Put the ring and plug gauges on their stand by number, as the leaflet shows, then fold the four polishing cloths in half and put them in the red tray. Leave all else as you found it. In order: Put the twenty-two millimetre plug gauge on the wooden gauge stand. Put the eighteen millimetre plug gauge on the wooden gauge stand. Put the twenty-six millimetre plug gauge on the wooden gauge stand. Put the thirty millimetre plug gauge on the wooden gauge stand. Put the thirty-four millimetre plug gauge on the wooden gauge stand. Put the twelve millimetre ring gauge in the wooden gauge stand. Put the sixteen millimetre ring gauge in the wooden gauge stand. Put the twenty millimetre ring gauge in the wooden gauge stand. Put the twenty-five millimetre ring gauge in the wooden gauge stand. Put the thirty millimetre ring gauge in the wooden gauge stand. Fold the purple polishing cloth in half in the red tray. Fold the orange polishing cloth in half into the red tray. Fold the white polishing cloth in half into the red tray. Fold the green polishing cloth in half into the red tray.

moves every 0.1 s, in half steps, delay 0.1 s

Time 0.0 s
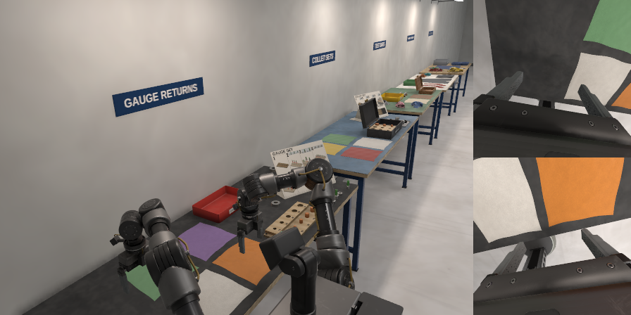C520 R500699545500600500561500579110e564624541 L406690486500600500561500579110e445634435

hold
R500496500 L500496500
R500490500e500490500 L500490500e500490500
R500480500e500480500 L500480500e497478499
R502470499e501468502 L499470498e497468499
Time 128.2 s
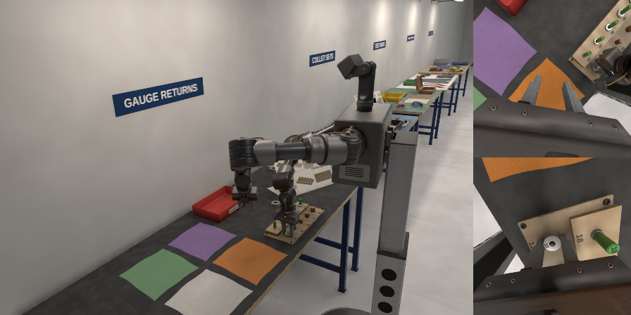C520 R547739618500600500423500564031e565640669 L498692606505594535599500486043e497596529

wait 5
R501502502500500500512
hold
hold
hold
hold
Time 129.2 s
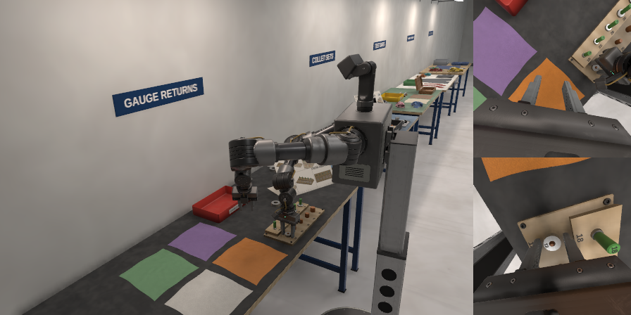C520 R547739619500600500423500564043e565640669 L498692606505594535599500486043e497596529

hold
R500488500
R500472500
R501452502
R504438509
R514432529
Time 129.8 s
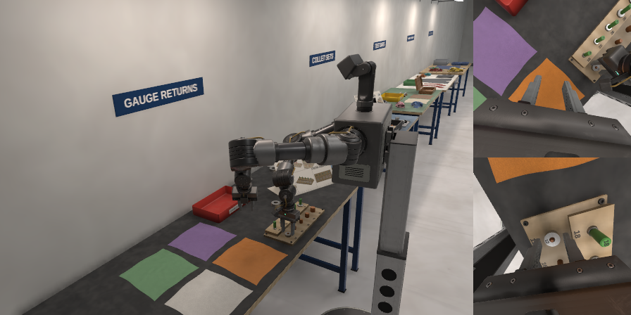C520 R547733619500600500423500564043e564637670 L498692606505594535599500486043e497596529

R522438549e491446558
R524450557e493440557
R523462551e498452550
R520474539
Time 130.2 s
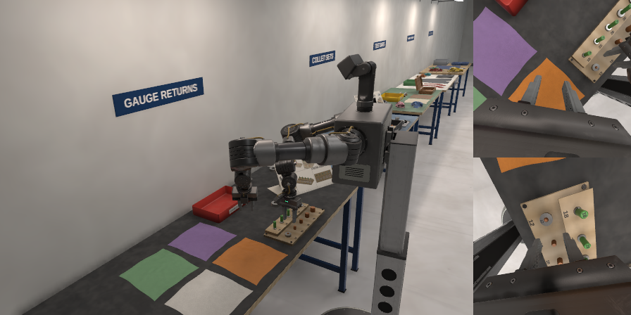C520 R551720627500600500423500564043e562627681 L498692606505594535599500486043e497596529

R514484524
R506492513
hold
R500500500
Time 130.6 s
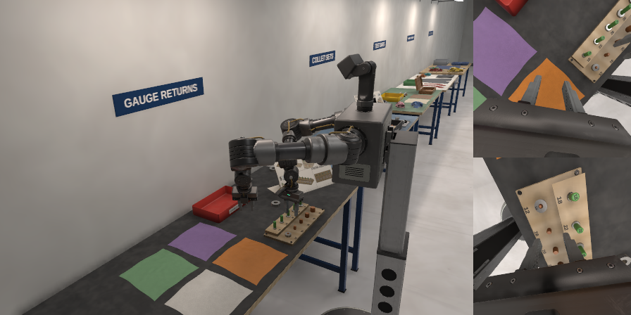C520 R554716633500600500423500564043e562623687 L498692606505594535599500486043e497596529

hold
hold
B500500504
B500500510
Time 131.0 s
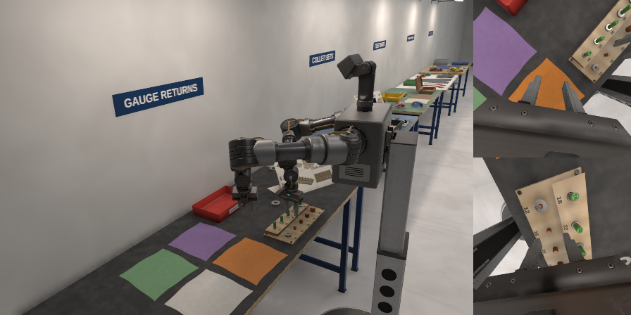C520 R554716633500600500423500564043e562623687 L498692606505594535599500486043e497596529

B500500517
B500500524
L500500496 B500500531
B500500537
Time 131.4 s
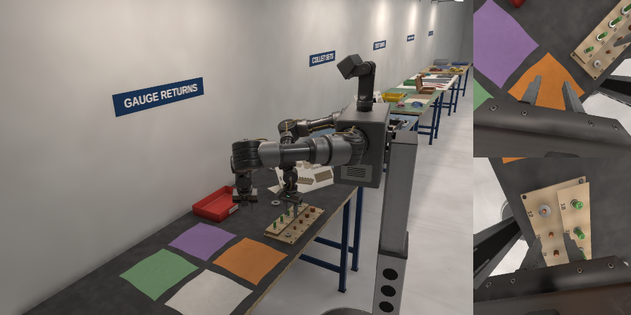C520 R552716628500600500420500560043e559623684 L498692599503594535600500492043e500596523

B500500543
B500500549
R499500498 B500500556
B500500560
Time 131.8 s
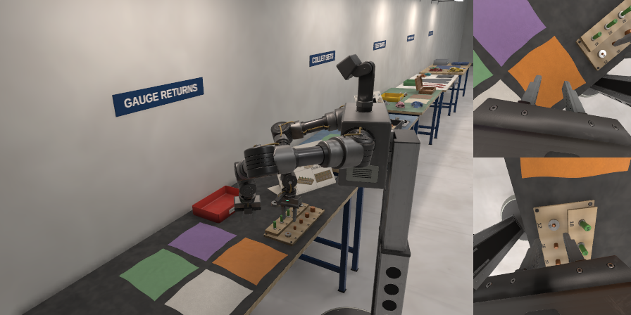C520 R549717617500600500413500549043e548623673 L499692580498594535600500505043e511596506

L501500497 B500500565
B500500571
B500500574
B500500578
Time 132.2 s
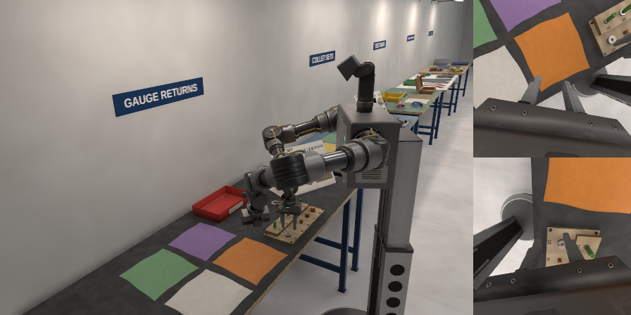C520 R546717599500600500405500531043e536623655 L505692553491594534597500524043e530596484

L502498499 B500500580
B500500582
B500500585
B500500587
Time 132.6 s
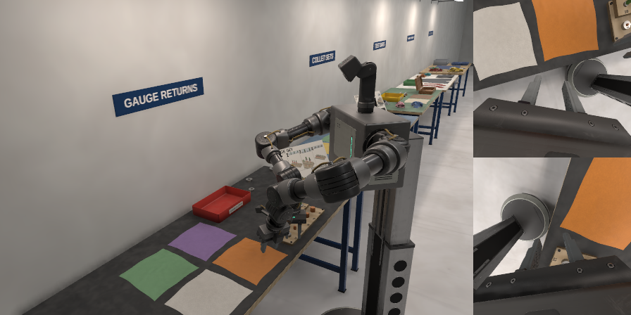C520 R548717578500600500400500508043e525623630 L519692523484594531589500546043e559596462

B500500588
B500500587
L501500502499498498500 B500500587
B500500586
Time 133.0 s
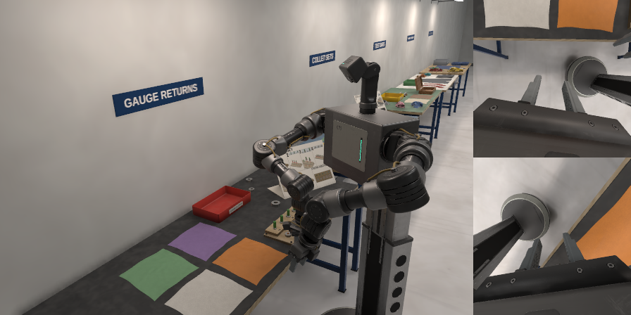C520 R556717556500600500402500482043e520623601 L541692496476594526574500568043e596596447

L501498502500500500500 B500500586
B500500584
B500500580
B500500577
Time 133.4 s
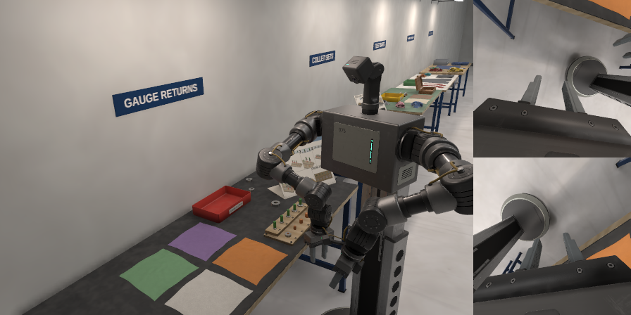C520 R569717537500600500409500458043e523623572 L569692476471594519554500584043e634595442

L499500503 B500500573
B500500569
B500500565
L498500501 B500500560
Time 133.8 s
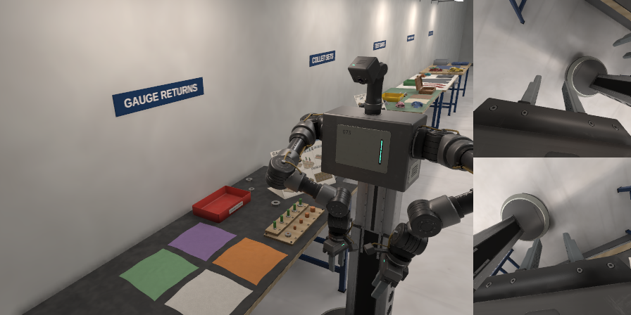C520 R583717524500600500420500440043e531623548 L596692464468594513536500593043e668596445

B500500554
B500500548
L498498501 B500500542
B500500536
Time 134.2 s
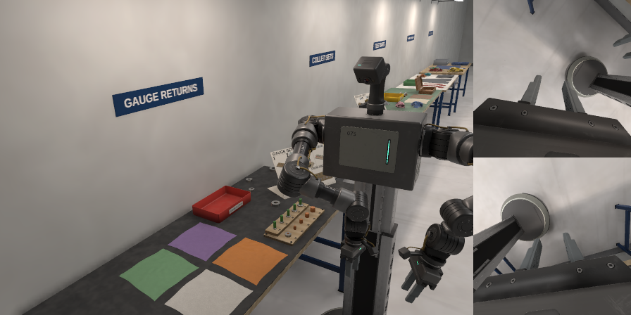C520 R595717517500600500430500428043e540623531 L617692460466594507521500598043e692596452

B500500530
L498500501 B500500523
R498500501 B500500516
R496500502 L496500500 B500500509
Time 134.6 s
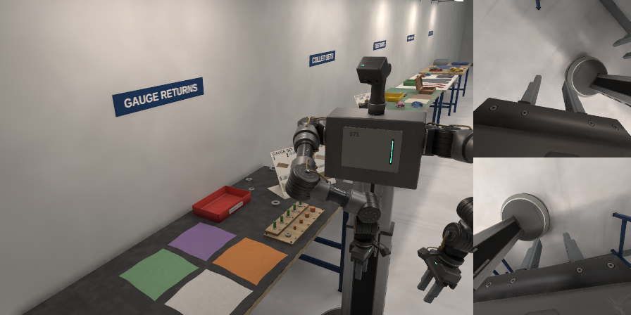C520 R601717514500600500436500423043e546623523 L628692459466594505513500599043e705596458

B498500503
B491500500
B480500499
B468500499
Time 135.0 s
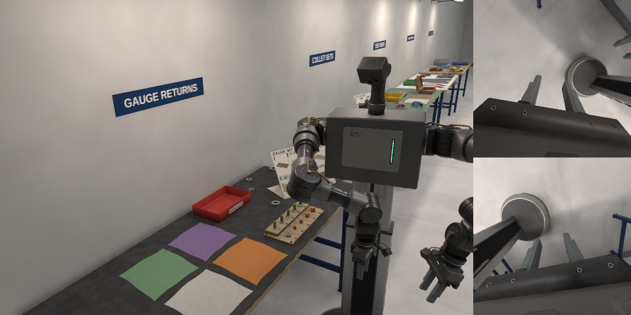C520 R602717515500600501437501422043e548623522 L630693460466594505512499599043e707596460

B458500499
L505494511 B449500500
B441500500
B436500500
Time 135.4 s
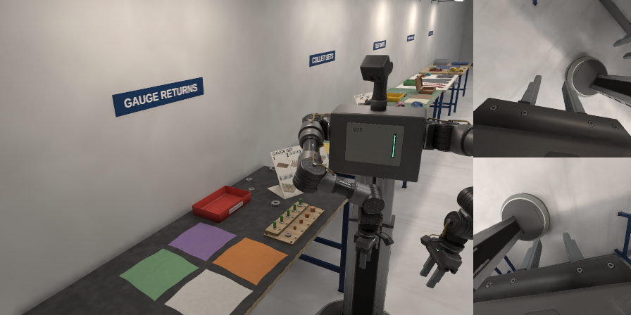C520 R611717532500600500437500422043e555623537 L639692477466594504512500599043e715596475

B433500500
B432500500
B432500500
B434500500
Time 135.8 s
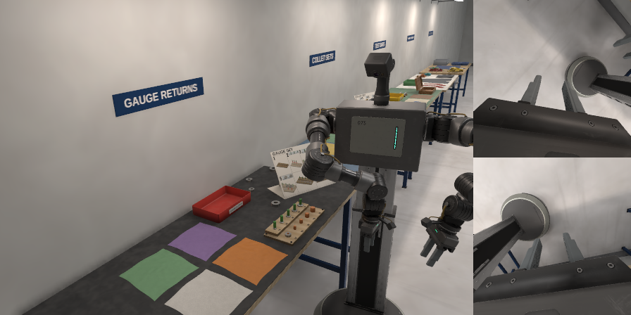C520 R624717558500600500437500422043e568623562 L652692502466594504512500599043e728596499

B440500501
R499500498 B446500501
B454500500
B464500500
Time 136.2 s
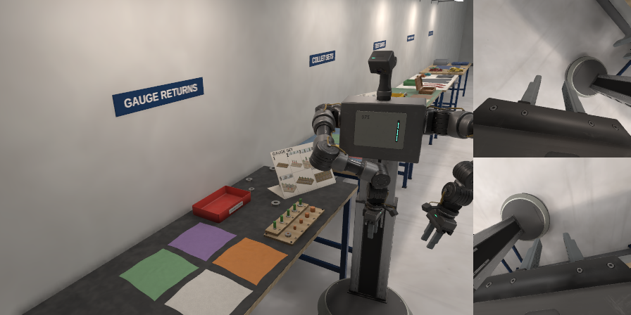C520 R636716580500600500437500422043e580623585 L664692525466594504511500599043e740596522

B475500500
B486500500
B495500497
B500500487
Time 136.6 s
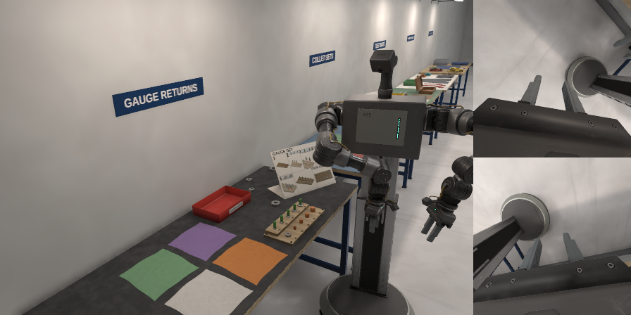C520 R640716588500600500437500422043e586623595 L668692533466594504512500599043e745596533

B501500473
R496500502 L496500500 B501500458
L496498504499502498500 B500500446
R496498504 B500500437
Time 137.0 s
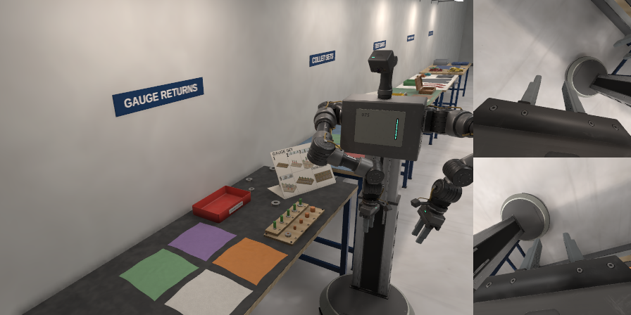C520 R633717591500600501430500428043e581623601 L655692533466594508521500598043e735596528

R496500502 L495498503 B500500429
B500500424
B500500424
B500500427
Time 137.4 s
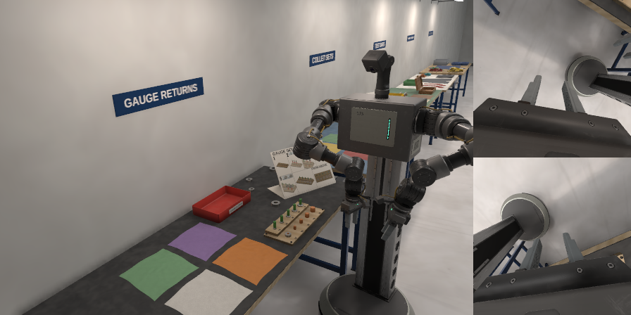C520 R615717603500600500415500447043e566623628 L623692542470594515544500590043e696595518

B500500431
B500500438
B500500448
L504500498 B500500461
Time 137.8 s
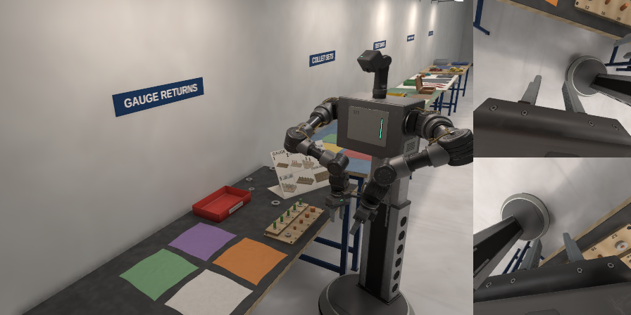C520 R604716614500600500408500461043e561623644 L602692553473594520558500581043e673595516

B500500475
B500500489
R504498498 L505500497
hold
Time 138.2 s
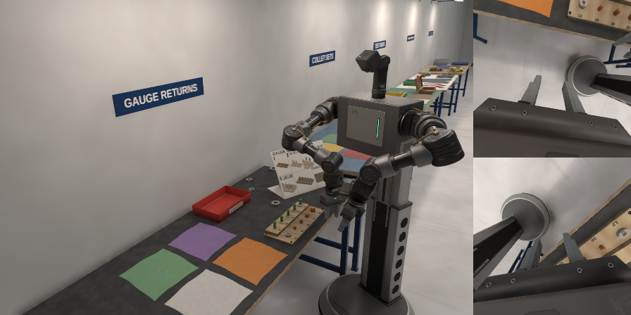C520 R601717619500600500405500467043e559623654 L595692557474594521563500578043e661595517

R502500499
hold
hold
hold
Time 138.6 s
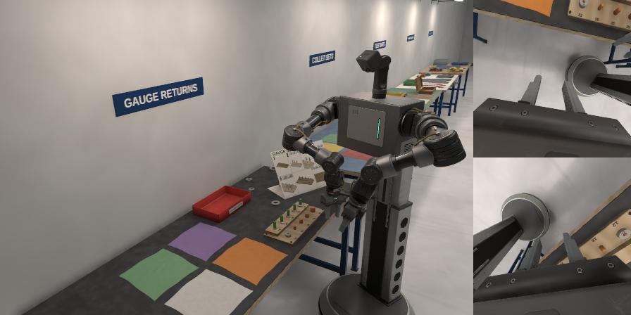C520 R601716618500600500406500467043e559623654 L596692557474594522563500578043e661596516

hold
hold
hold
hold
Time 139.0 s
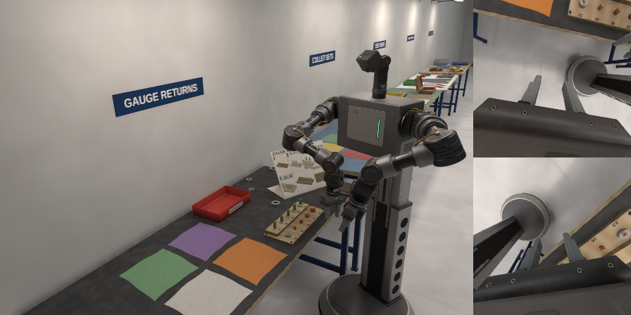C520 R601716618500600500406500467043e559623654 L596692557474594522563500578043e661596516

hold
hold
hold
R493500508
R482498518
